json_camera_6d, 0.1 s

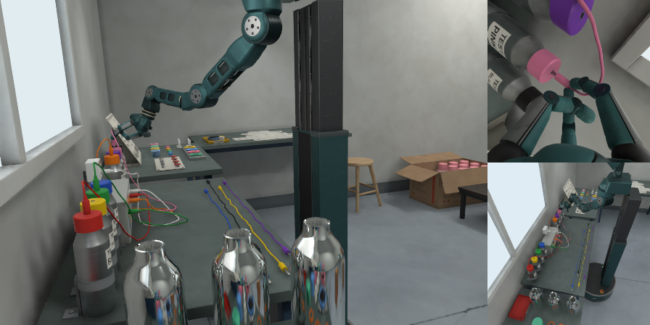R -528 -101 1618, -85 52 -12, -47 -83 -29, 17, tips 0 30 106, 9 5 153, -8 5 153. Base. Camera 447, -5 -98 -20
{"arm": {"position": [-0.528, -0.101, 1.618], "rotation": [0.254, 0.189, -0.949, -0.467, -0.835, -0.292], "gripper": 0.017, "thumb": [0.000, 0.030, 0.106], "index": [0.009, 0.005, 0.153], "middle": [-0.008, 0.005, 0.153]}, "base": [0.000, 0.000, 0.000]}

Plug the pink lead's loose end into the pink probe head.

{"arm": {"position": [-0.526, -0.082, 1.620], "rotation": [0.254, 0.179, -0.951, -0.486, -0.826, -0.285], "gripper": 0.021, "thumb": [0.000, 0.030, 0.107], "index": [-0.011, -0.006, 0.139], "middle": [0.012, -0.007, 0.139]}, "base": [0.000, 0.000, 0.000]}
